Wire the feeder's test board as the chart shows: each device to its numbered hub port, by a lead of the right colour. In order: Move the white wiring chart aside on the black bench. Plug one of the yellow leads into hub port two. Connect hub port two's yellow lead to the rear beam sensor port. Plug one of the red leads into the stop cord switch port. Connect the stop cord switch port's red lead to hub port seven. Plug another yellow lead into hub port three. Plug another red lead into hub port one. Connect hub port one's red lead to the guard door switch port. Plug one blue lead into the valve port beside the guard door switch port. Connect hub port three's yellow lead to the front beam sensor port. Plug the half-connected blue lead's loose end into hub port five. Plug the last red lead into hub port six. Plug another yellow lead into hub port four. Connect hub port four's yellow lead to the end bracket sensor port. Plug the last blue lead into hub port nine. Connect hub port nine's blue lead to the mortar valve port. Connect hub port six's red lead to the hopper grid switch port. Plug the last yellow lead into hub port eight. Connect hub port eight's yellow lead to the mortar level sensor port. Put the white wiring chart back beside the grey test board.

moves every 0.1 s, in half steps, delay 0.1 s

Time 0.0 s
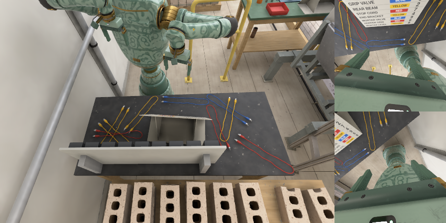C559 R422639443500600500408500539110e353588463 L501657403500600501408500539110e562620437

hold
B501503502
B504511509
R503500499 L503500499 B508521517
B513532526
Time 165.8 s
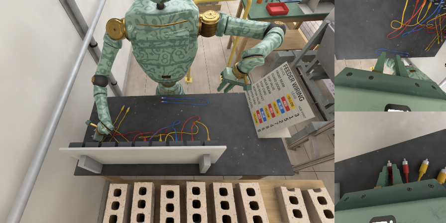C559 R363741352433574505506500600013e383682416 L554668378466594502406466506026e617628432

R504458500499498497500e482492507
R518442499500494496500
R544440495501488492500
R570444489501480487500
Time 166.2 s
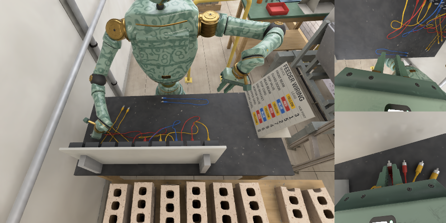C559 R364734351434575502504500600013e380681418 L554668377466594502406466506026e617628431

R594452484501472483500
R607456483502466481500e521508492
R615458482503462482500e524506484
R615458480505456483500e528506480
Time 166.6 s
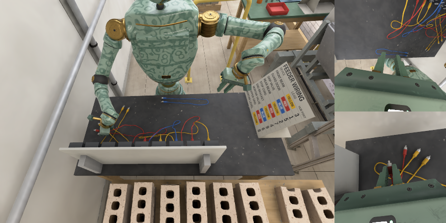C559 R382724348444582491485500599013e382683418 L554668377466594502406466506026e617628431

R615462482505444489500e521502481
R615462480503430493500
R617464481502420496500
R617464481502414496500
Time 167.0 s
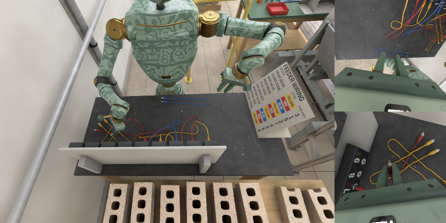C559 R409715344460587472442500582013e387683415 L554668377466594502406466506026e617628431

R617466481501412498500
R612472483497412501500
R602494490489422504500
R587518494481434505500
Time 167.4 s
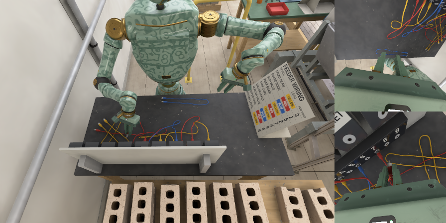C559 R432709340483587454406500533013e388680411 L554668377466594502406466506026e617628431

R569546493474452504500
R546560485471468501500e488512523
R524560469478482499500
R510550456489490500500
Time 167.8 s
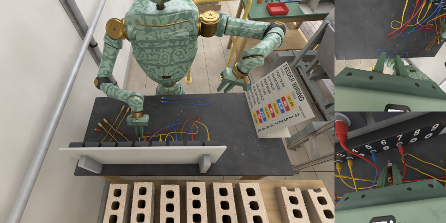C559 R445719338498578437400500503013e387682413 L554668377466594502406466506026e617628431

R502534460496496500500
R499520471
R497510486
R500502496
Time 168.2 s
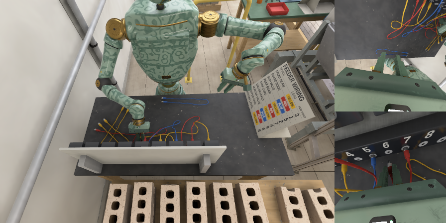C559 R446725330500576435400500500013e390683412 L554668377466594502406466506026e617628431

hold
hold
hold
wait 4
R497498492
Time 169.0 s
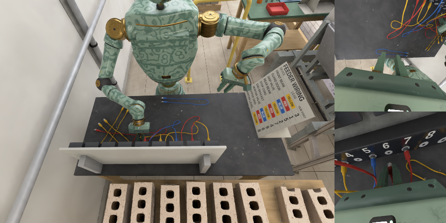C559 R446725330500575434400500500013e390683412 L554668377466594502406466506026e617628431

R494496484
R495496481501502498500
R498498480
R501498478500500500500
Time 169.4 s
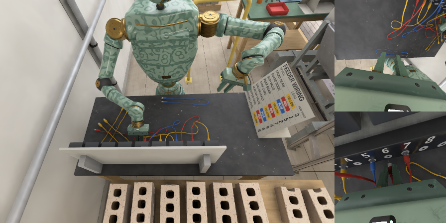C559 R445725327500576435400500501013e390682410 L554668377466594502406466506026e617628431

R499498478
R500498476
R500500474
R499500478
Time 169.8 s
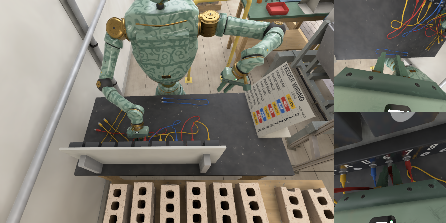C559 R445725323499576435400500501013e392681408 L554667378466594502406466506026e617628431

hold
hold
hold
hold
